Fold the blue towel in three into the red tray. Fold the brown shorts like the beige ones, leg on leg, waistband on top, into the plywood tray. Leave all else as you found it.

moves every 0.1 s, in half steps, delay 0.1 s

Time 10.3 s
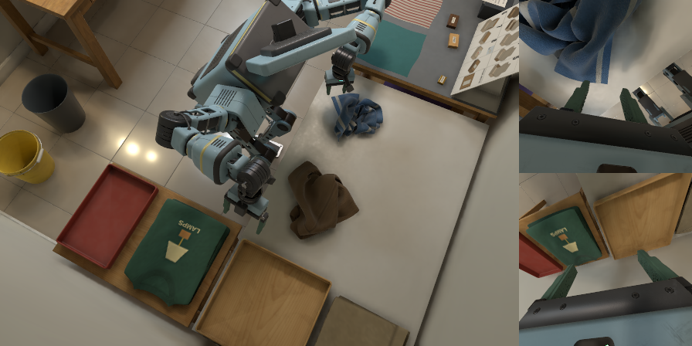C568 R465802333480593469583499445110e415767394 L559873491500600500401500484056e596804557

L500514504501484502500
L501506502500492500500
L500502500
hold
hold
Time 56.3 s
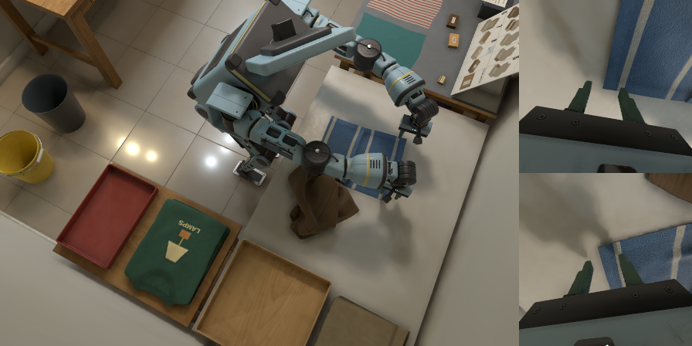C568 R602882378500600500410500543047e526826394 L628882438501600500406500535049e582825501

R497524495 L496524495500496500500
R499524498 L499522498500498500500
R500520500500498500500 L499520498
R501510502 L501512502
hold
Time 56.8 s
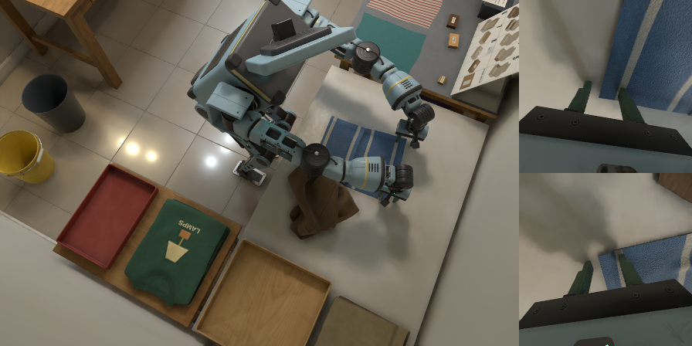C568 R602886377501600500409501542047e526828394 L627887438501600500406501533049e581828500

hold
hold
R498508501500500500496 L498506501500500500494
R496508502500500500492 L496506502500500500490
R496508502 L496506502
R498508501500500500496 L498506501500500500496
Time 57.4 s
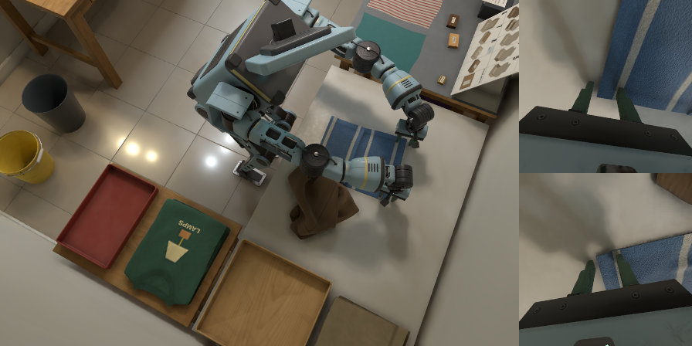C568 R601886378500600500409500542039e525828392 L627887438500600500405500533039e583828501

R496508502 L496506502
R496508502499502498493 L496506502500500500493
R496508502 L496506502
R496508502500500500497 L496506502502500499497
R496508502 L496506502
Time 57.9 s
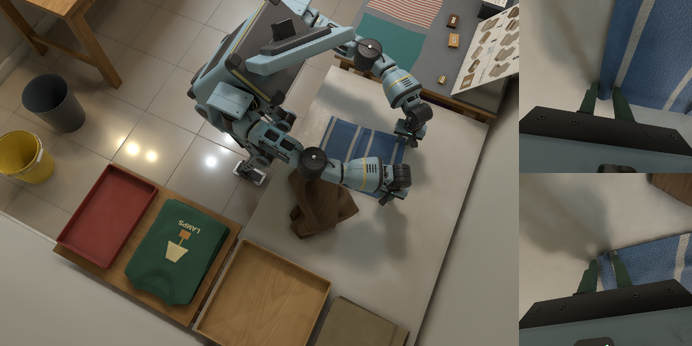C568 R600886378501600500409501542025e523828389 L625887439500600500405500532025e584827503

R496508502500500500496 L496506502500500500496
R495508503 L495506503
R496508502500500500496 L496506502500500500496
R496508502 L496506502
R496510502500500500496e494496492 L496506502500500500496
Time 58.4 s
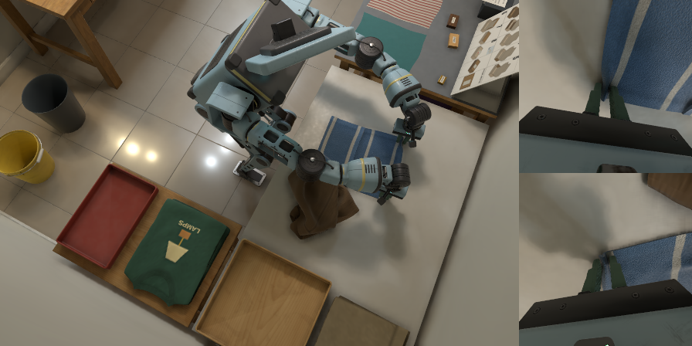C568 R599886379501600500409501542016e522828388 L624887439501600500405501532016e585827505

R495508503 L495506503
R495510503500500500494 L495506503500500500494
R493510503501500502494 L493506503501500502494
R493508503 L493506503
hold
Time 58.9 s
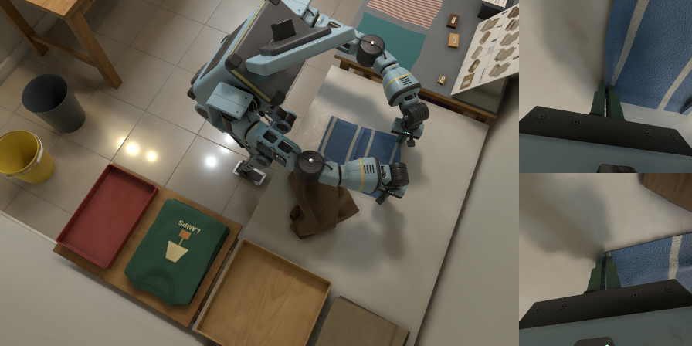C568 R598886379501600500409501542005e521827386 L623887440500600500405500532005e587827507

R496508500
R496510500500500500490 L498506501500502500490
hold
hold
L500506500
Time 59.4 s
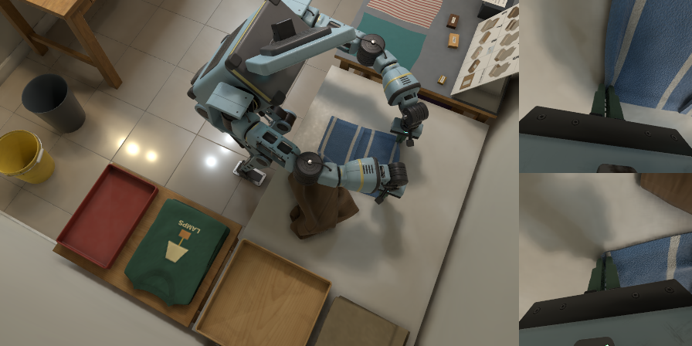C568 R597886380501600500409501542004e520827385 L622887440500600500405500533004e587827508

hold
R498508501 L500504500
R497498504 L499494503499500498500
R496484506499500498500 L498480505498502496500
R496464511497502493500 L498462510497504495500
R494446514496502491500 L497444512497504493500
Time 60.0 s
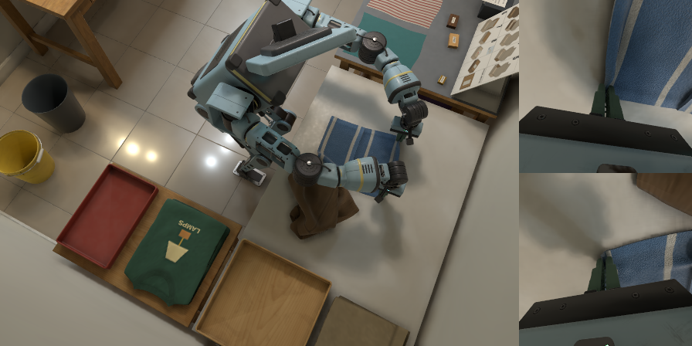C568 R597882381503600499410504542004e517825382 L622882441503600499406503534004e589824512

R493436517496502491500 L499436516496504491500
R493434519496502491500 L499434516496506491500
R493432519496500491500e484462485 L497432517496506491500
R493432519495500489500e480456487 L497432517495506489500
R493432519494502487500 L497432517496504487500
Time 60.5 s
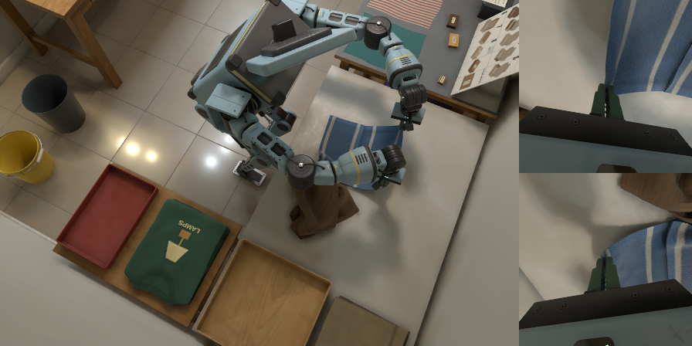C568 R594864386512599494411514543004e512815377 L621864445512599494408513538004e593814522

R494430520492502484500 L499428516492504484500
R490438520492502484500 L498436519492504484500
R493432521492502484500 L498432519491504482500
R491432522492500484500 L496432520494504483500
R491432522491500482500e477464493 L496432520494502483500
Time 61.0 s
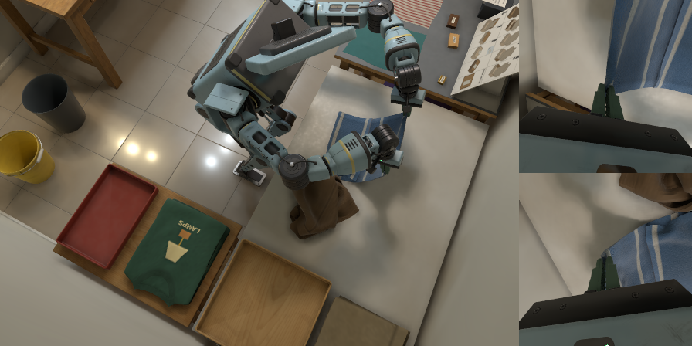C568 R592845392527595486415530542004e506806374 L621845450527595486413530540004e594804533

R491432522491502482500 L496432520491502482500e495462536
R491432522492502484500 L496432520491504482500e494464538
R494430520492502484500 L498430519494504483500
R495432518492502484500 L499432516494504483500
R498430514491500482500 L502430513491502482500
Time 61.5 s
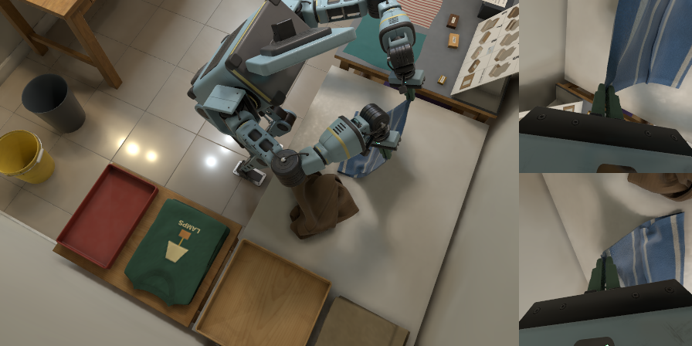C568 R590826398541588478422547541004e501797374 L620826455542588479421547540004e592795542

R499430512491500482500 L503432510491502482500
R503428510491502482500 L504430509493504481500
R505428506491502482500e492468511 L505430506491502482500
R507428505491500482500e490466511 L507428505490500480500
R508428503490500480500e492470511 L508428503490500480500
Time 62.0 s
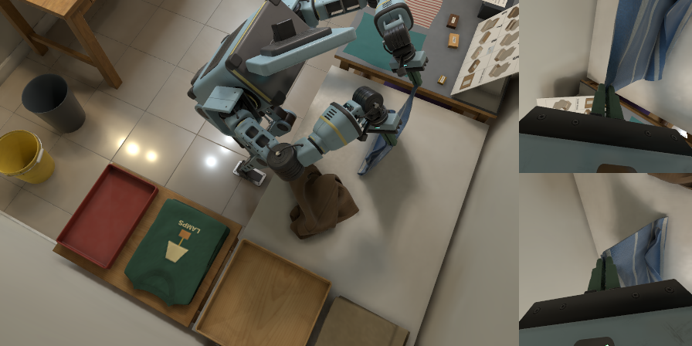C568 R591806400555578471431562537004e499789377 L621806458556578471431563536004e590788547

R508428503489500481500e496478511 L508426503490500480500
R509428505489500481500e505490511 L508426503489500481500e495490503
R508428503490500480500e505490511 L510426502489500481500e497494499
R510426502490500480500e502484513 L512428501491500482500e493488499
R510424502489500481500e509490514 L509424500490500480500e496490495
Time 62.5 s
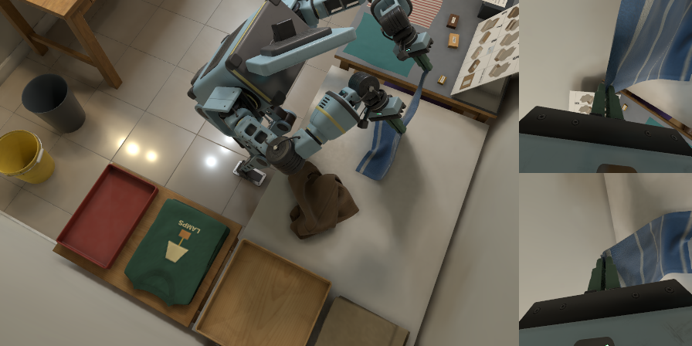C568 R593786401568564464443577530004e499784380 L624786458568564465443576530004e587783547

R509426500489500481500e511492513 L509426500490500480500e497494495
R513426498490500480500 L513426500490500480500e495492494
R513424498490500480500e508488516 L513426498489500481500e497496488
R513424498490500480500e513492518 L512422497489500481500e494492487
R513426496490500480500e511490519 L513424496490500480500e492486488
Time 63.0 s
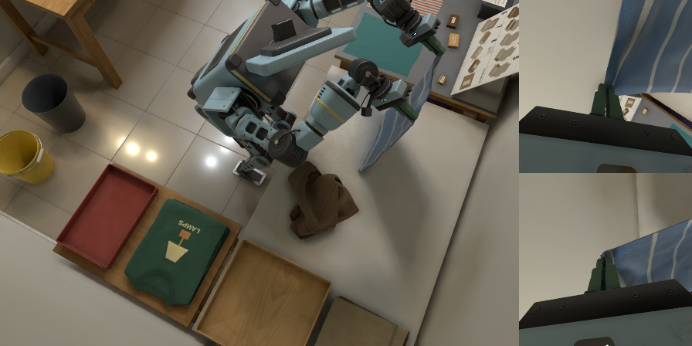C568 R596765401578548459458588523004e502781384 L627765458577548459457588522004e586781544

R514428493489500481500e515494517 L513428496490500480500e494492483
R515434495490500483500e516494519 L513436496491500482500e498496481
R513450496494500487500 L511452495494500487500
R509464496496500491500 L507464497494500492500
R503482496497500495500 L504480498
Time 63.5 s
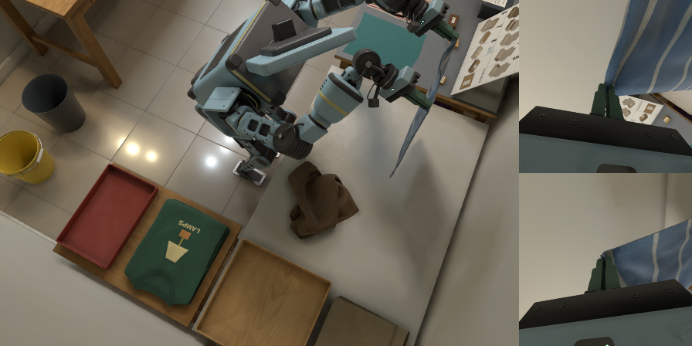C568 R600749399583535456469594516004e505779389 L630749457583535456469594516004e584779541

R500496500498500496500 L502494499498500496500
L500500500
hold
R500500500
hold
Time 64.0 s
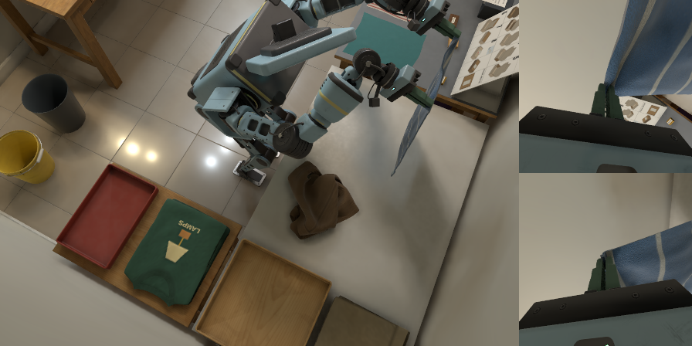C568 R600749399583534456470594516004e505779389 L630749457583534456470594516004e584779541

hold
hold
hold
hold
hold
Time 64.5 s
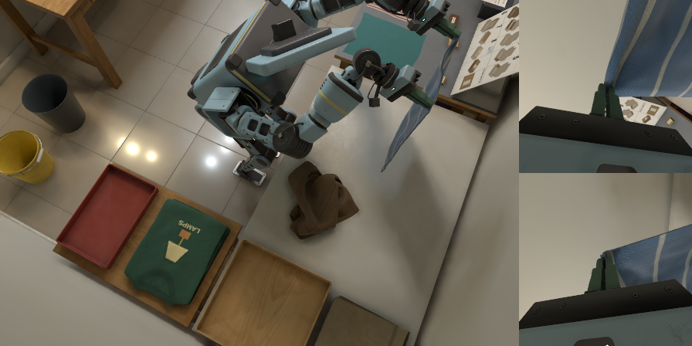C568 R600749399583534456470594516004e505779389 L630749457583534456470594516004e584779541

hold
hold
hold
hold
hold
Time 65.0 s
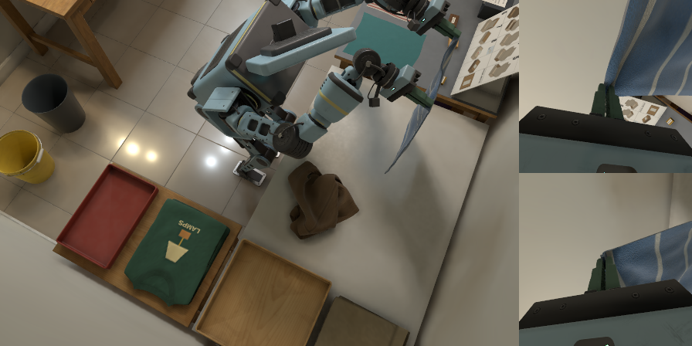C568 R600749399583534456470594516004e505779389 L630749457583534456470594516004e584779541

hold
hold
hold
hold
hold
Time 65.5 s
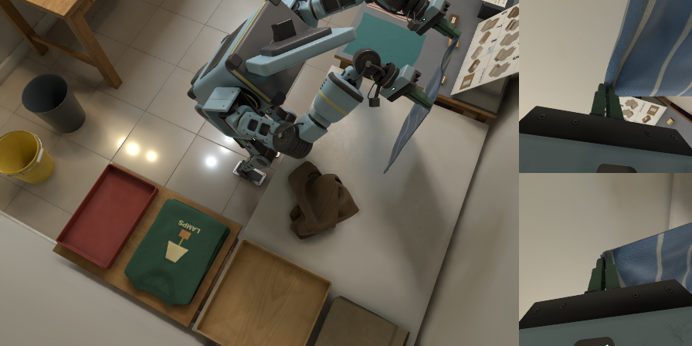C568 R600749399583534456470594516004e505779389 L630749457583534456470594516004e584779541

hold
hold
hold
hold
hold
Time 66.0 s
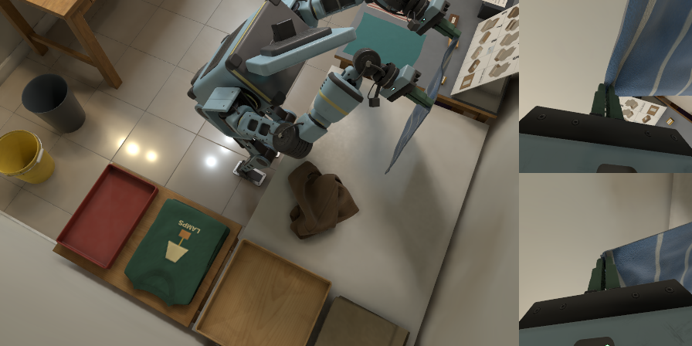C568 R600749399583534456470594516004e505779389 L630749457583534456470594516004e584779541

hold
hold
hold
hold
hold
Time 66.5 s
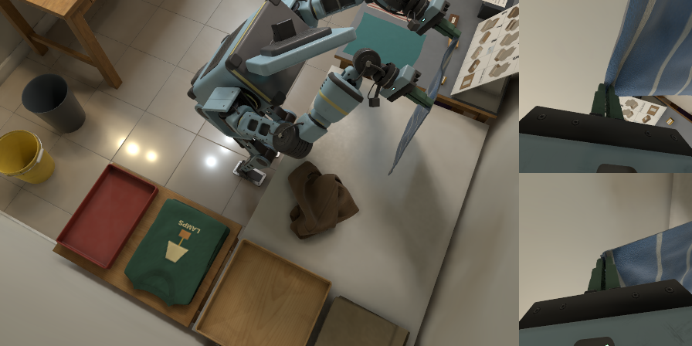C568 R600749399583534456470594516004e505779389 L630749457583534456470594516004e584779541

hold
hold
hold
hold
hold
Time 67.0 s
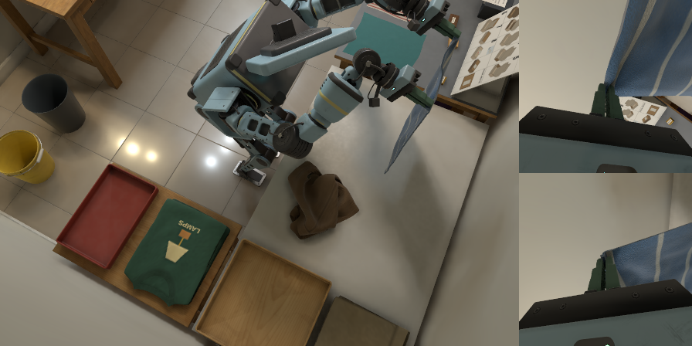C568 R600749399583534456470594516004e505779389 L630749457583534456470594516004e584779541

hold
hold
hold
hold
hold
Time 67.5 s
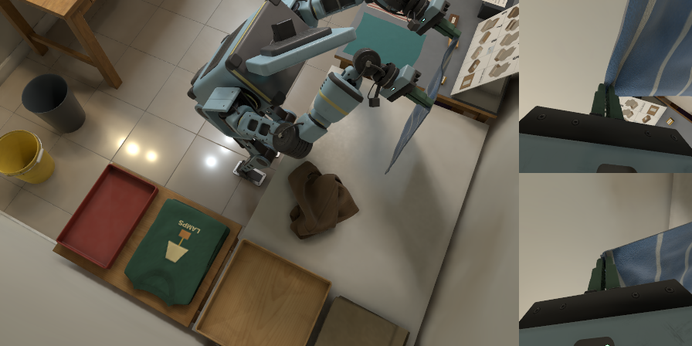C568 R600749399583534456470594516004e505779389 L630749457583534456470594516004e584779541

R500502500 L500502500
R504510498501500502500 L504510498501500502500
R505522497502500504500 L505524497502500504500
R505538497502500504500 L505538496503500505500
R504550498503500505500 L505550497503500505500
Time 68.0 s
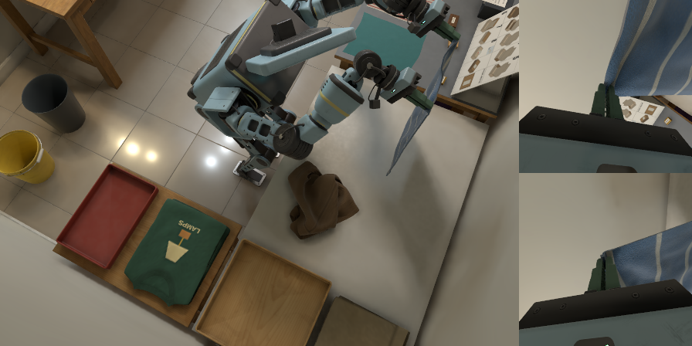C568 R600754399583536457468593517004e505781387 L631754456582537457468593517004e585781541

R501558497505500511500 L500556500504500509500
R496560502506500513500 L495562504506500513500
R486562509509500514500 L486562509507500514500
R476562514510500515500 L479562512510500515500
R469558515509500518500 L472558516510500517500
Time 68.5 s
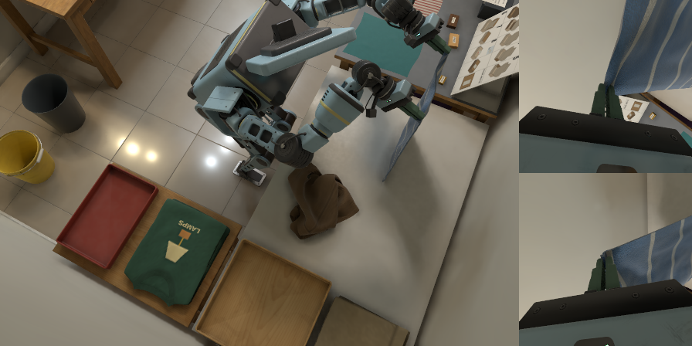C568 R598771400578548459458588523004e505788382 L629770458578548459457588523004e589787544

R468556516509500518500e492506488 L466556517510500520500
R466554517510500520500 L465552519510500520500
R464550517510500520500 L465550519511500519500
R461548521511500519500 L463550520511500519500
R458546523511500519500 L459548522510500520500
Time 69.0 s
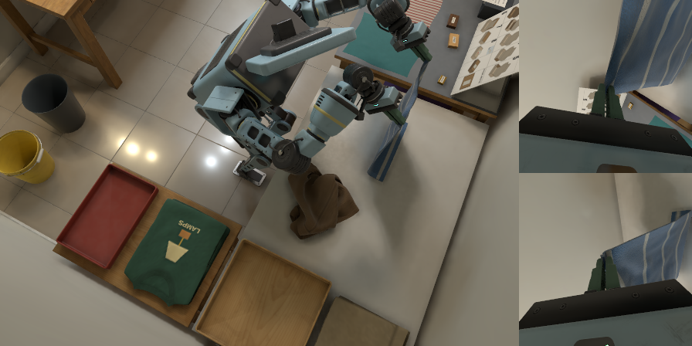C568 R588785405568564465443577530004e504791379 L619785463568565464443576531004e591790547

R456544524510500522500 L456544524510498520500
R454544524510500522500 L454544524511500519500
R452544525510500520500e485494492 L452544525511500519500e501502511
R452542525510500520500e480488492 L452542525510500520500e496492520
R452540525511500519500e483492493 L450540526510500520500e497494517
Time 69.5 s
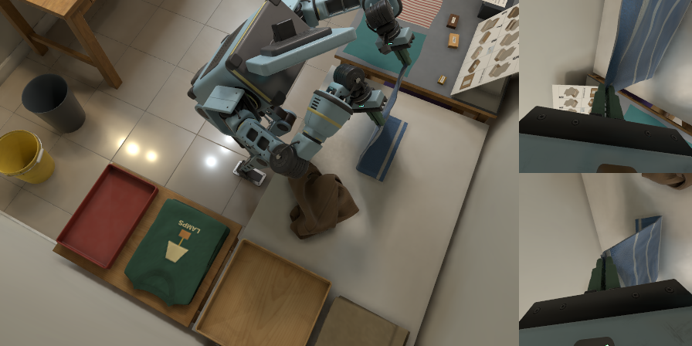C568 R577796411557577470432564535004e502792377 L607796469557577471432564536004e592792550

R452542525511500519500e483490493 L452542525512500521500e497494517
R453542523510500520500e486496494 L456544524512500521500e495490518
R453542523510500520500e495506494 L456544524510500520500e499498516
R456544524511500519500e495506494 L454544524510500520500
R456544524511500519500e487494495 L454542524510500520500
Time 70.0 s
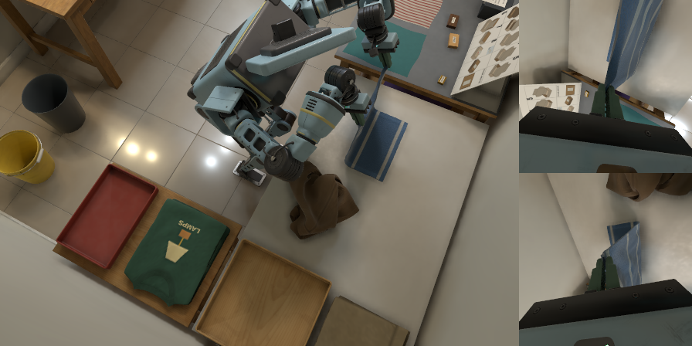C568 R562809419541589479421546541004e497791374 L593809477540589479421545542004e591791555

R456544524510500520500e489496496 L456544524511500519500
R454542524510500520500e495508494 L456544524511500519500e501504511
R456542524511500519500e498514492 L456544524510500520500e495494518
R454542524511500519500 L454542524510500520500e499500516
R454542524510500520500 L454540524510500520500
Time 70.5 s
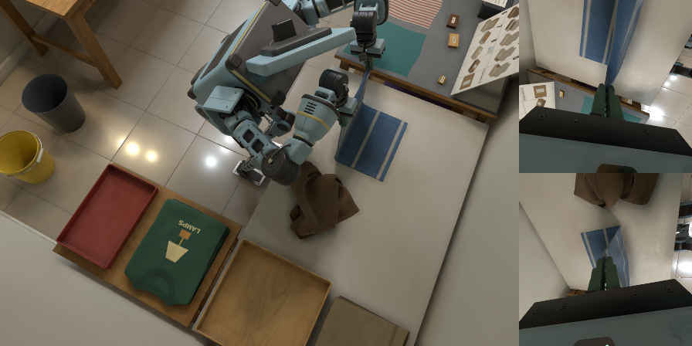C568 R550821425524596488415527545004e495793372 L580821483524596488415527545004e591792559

R454542524510500520500 L454542524511500519500
R456542524511500519500 L456542524510500517500
R456540524511500519500 L456542524510500520500
R453540523510500520500 L454542524510500520500
R454540524510500520500 L456540524509500518500
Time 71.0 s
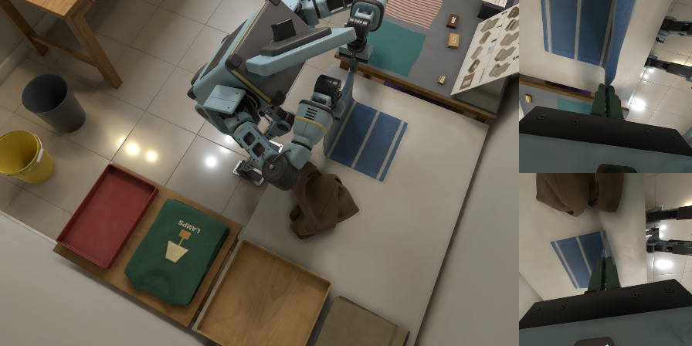C568 R537833432507600497412508546004e496799370 L568833490507600497412507547004e593798560

R458538523509500518500 L458538523509500518500
R460534519508500516500e499516494 L461534521510500517500
R469528515507500514500e497510495 L470526517509500514500
R481518511506500508500 L478518510504500509500
R489508505503500505500 L489510505
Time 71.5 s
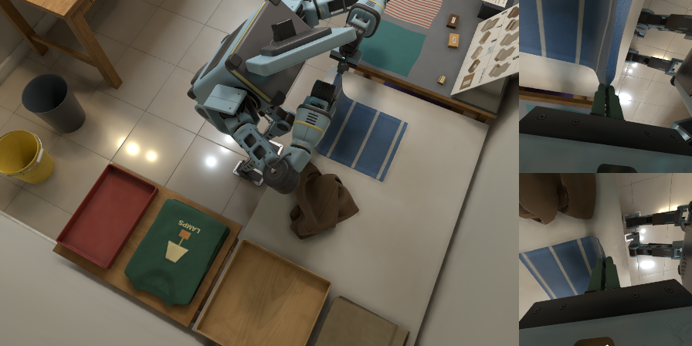C568 R528841437494600503412493547004e496803369 L558841495494600504412493546004e595802560

R496502502 L496502502501500502500
R500500500501500502500 L500498500501500502500
hold
R500500500
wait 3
R495510503501500502500 L495510503501500502500
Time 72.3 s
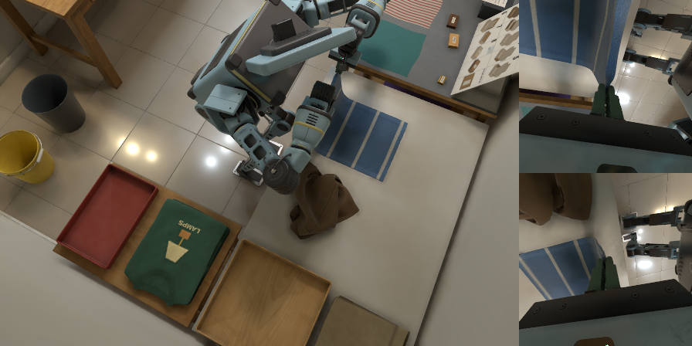C568 R527841437493600504412492547004e496803368 L558841495493600504412492547004e595803560

R490520507502500504500 L490522507502500504500e501506506
R488530508503500505500 L490532507503500505500
R490538507503500505500 L490536507503500505500
R493538503503500507500 L493538503503500507500
R500534500504500509500 L498534501504500509500
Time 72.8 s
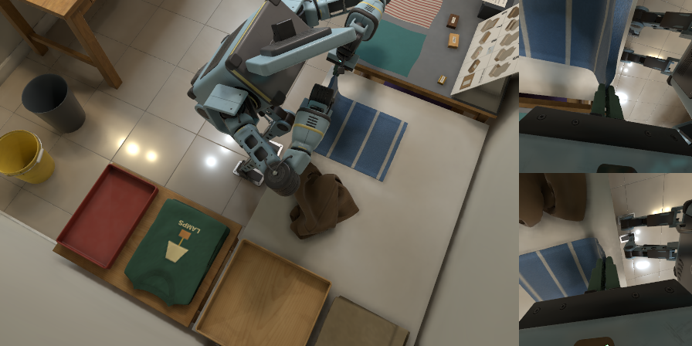C568 R525849439489599506412488546004e497808368 L556849496490599506412488546004e596807561

R514528493505500511500 L514526493505500511500
R528522484507500510500 L529522486506500513500
R537520480508500512500 L537520480506500513500
R541520478506500513500 L540518476507500510500
R539520479505500511500e508512503 L541518478507500510500
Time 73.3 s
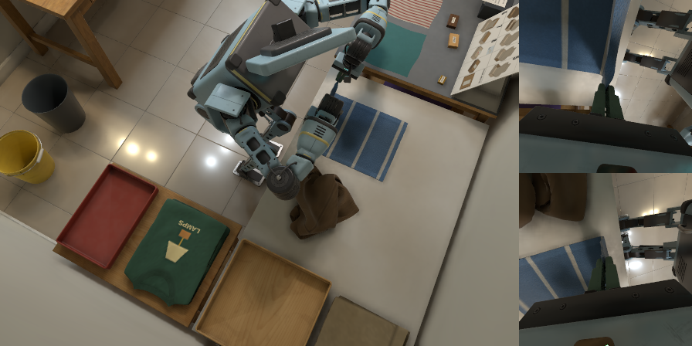C568 R531856435479597512414476545004e499816367 L562856493479597511414476545004e597814559

R537522480503500507500e509508505 L538522482504500509500
R536524483503500507500e512514506 L534524483503500507500
R532526483503500507500e515522508 L533524482503500507500
R532526483503500507500 L533526482503500507500
R532528483503500507500 L532528483503500507500
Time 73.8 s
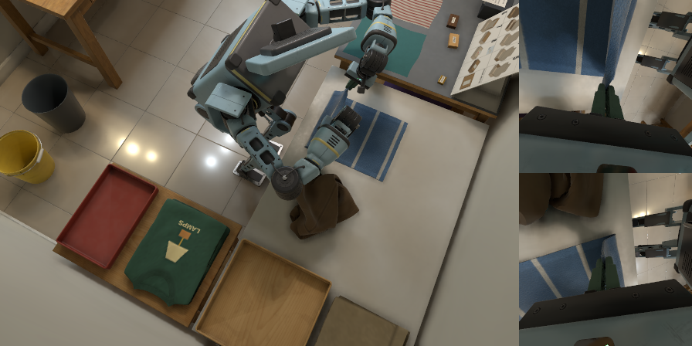C568 R541862430472595515416468544004e502820369 L572862488471595515416468544004e598819555

R531528485503500507500 L530528483503500507500
R528530484503500507500 L530530483503500507500
R528532484503500505500 L528532484503500505500
R527534487502500504500 L526532485502500504500e500510482
R525534488502500504500 L525534488502500504500
